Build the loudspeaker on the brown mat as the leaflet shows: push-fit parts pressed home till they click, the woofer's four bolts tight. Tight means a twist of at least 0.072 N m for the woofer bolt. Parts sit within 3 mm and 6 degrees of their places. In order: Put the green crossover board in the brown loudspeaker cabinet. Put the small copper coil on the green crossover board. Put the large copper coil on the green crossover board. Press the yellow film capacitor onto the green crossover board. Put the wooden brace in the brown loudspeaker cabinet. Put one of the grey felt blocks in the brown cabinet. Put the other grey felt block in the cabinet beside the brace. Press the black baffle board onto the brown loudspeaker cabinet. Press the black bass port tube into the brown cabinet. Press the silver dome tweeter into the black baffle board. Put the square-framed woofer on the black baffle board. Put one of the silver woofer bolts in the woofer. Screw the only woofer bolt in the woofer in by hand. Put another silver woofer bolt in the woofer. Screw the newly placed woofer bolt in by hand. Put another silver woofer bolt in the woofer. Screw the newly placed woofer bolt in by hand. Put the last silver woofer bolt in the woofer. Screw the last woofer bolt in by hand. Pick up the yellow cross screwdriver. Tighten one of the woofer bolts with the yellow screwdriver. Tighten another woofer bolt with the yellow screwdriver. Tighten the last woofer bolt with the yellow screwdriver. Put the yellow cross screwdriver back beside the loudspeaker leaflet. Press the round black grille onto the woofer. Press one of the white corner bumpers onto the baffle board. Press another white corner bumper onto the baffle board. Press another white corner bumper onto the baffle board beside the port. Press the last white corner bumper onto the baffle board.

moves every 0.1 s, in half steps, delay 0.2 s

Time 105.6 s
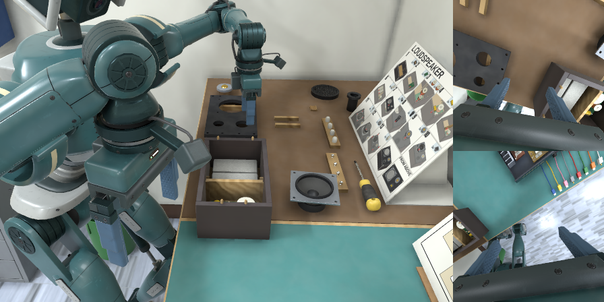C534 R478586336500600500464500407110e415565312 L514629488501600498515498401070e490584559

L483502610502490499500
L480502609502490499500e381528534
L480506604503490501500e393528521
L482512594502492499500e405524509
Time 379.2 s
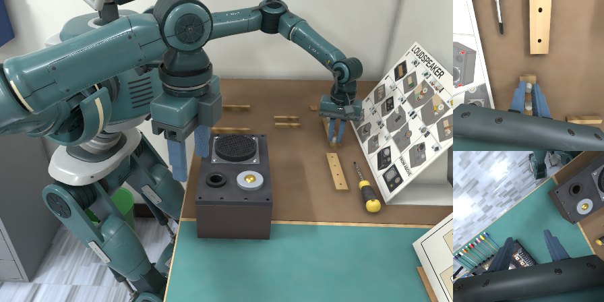C534 R489586368500600500541500591056e421554347 L580656497500600500404500527013e533581551

L500496500
L497474499
L490448493
L463440478e493464508
L434446463
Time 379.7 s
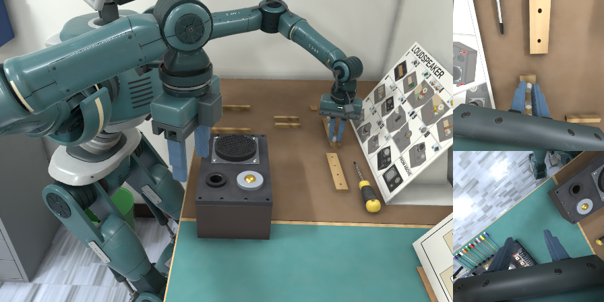C534 R489586368500600500541500591056e421554347 L580652496500600500404500526013e532579552

L418452452
L413454450
L412454449
L412456449
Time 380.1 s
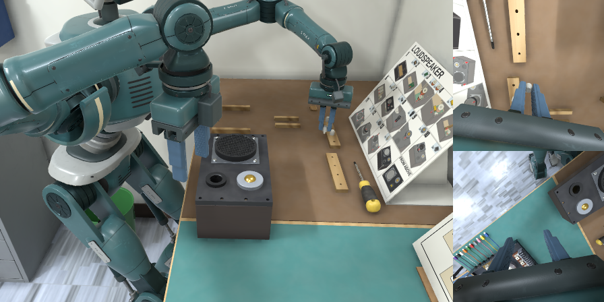C534 R489586368500600500541500591056e421554347 L565640488500600500404500527013e531571553

L411456447
L413456450e500464471
L412454449e499460465
L412456449e500464458
